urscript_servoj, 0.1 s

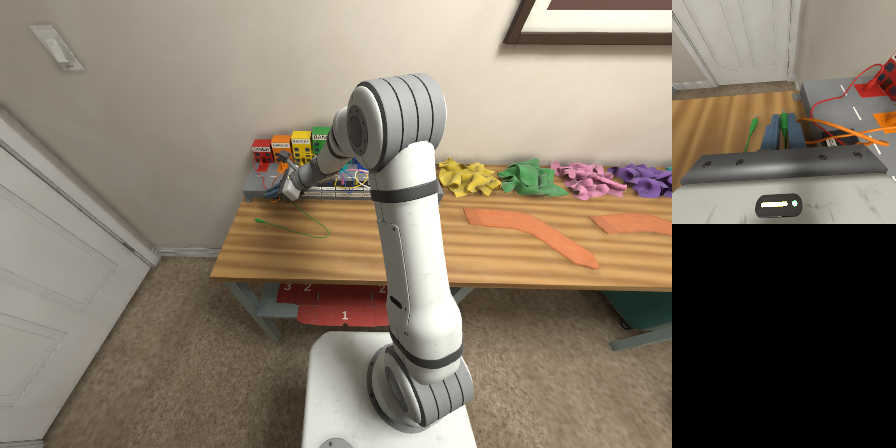R joints -22 30 108 86 46 47, 557 379 80, 12 83 -54, 99 -8 9, 11. Torso joints 350. Base. Camera 1 151 578, 65 1 -76, 2 -100 0
servoj([-0.3897, 0.5179, 1.8842, 1.5062, 0.8111, 0.8142])
rq_move(231)
set_torso([0.350])
set_base([0.000, 0.000, 0.0000])

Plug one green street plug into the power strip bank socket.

servoj([-0.3656, 0.5408, 1.7145, 1.1243, 0.9086, 1.0085])
rq_move(254)
set_base([0.000, 0.000, 0.0006])
